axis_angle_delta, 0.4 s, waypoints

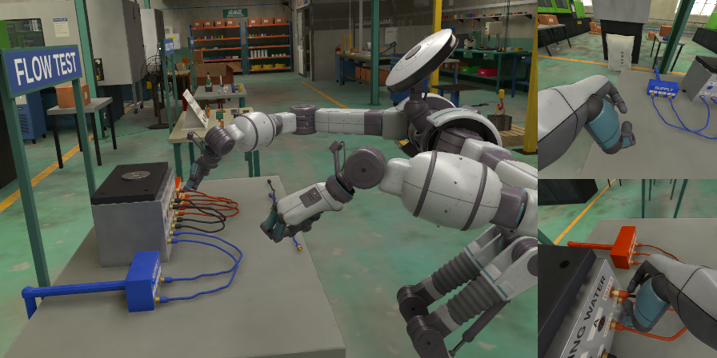R 963 -130 116, 52 33 -79, 14 -94 -29, 8, tips 24 38 133, 26 78 135, 8 54 93. L 568 546 222, 29 -48 -82, -85 -53 1, 9, tips 24 -37 133, 26 -80 135, 8 -54 93. Base. Camera 516 1609 667, 8 -96 -28, -100 -6 -5

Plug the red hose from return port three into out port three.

right position: 0.0 0.0 0.1; rotation: -0.81 0.32 -0.49 0.3; gripper: 0.3; thumb: 0.0 0.5 0.0; index: 0.0 -0.2 0.0; middle: 0.0 0.0 0.0
left position: -0.1 0.0 0.0; rotation: 0.35 0.44 -0.82 0.7; gripper: 0.9; thumb: 0.0 0.0 0.0; index: 0.0 0.0 0.0; middle: 0.0 0.0 0.0
base: 0.0 0.0 0.1
